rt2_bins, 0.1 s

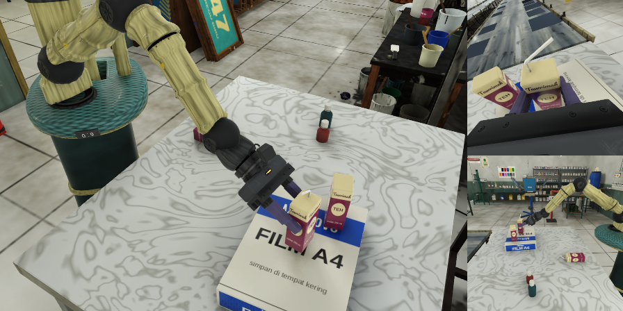R 668 462 149, 70 54 -47, 61 -80 0, 50. Camera 1076 218 679, -75 20 -63, 26 97 0

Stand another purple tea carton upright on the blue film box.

0 127 128 123 128 128 128 161
